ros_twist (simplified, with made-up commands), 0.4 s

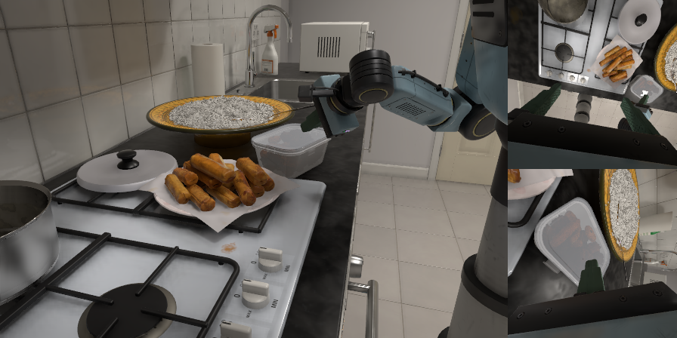R 325 -320 95, 58 -55 -60, 44 -41 80, 0. L 421 15 394, 0 0 -100, 0 -100 0, 110. Camera 203 464 322, 28 -88 -38, -96 -29 -1

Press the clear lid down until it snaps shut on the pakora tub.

right_twist: {linear: {x: 0.061, y: -0.019, z: -0.028}, angular: {x: 0.33, y: 0.34, z: 0.00}}
right_gripper: {position: 0.000}
left_twist: {linear: {x: 0.000, y: 0.000, z: 0.000}, angular: {x: 0.00, y: 0.00, z: 0.00}}
left_gripper: {position: 0.110}
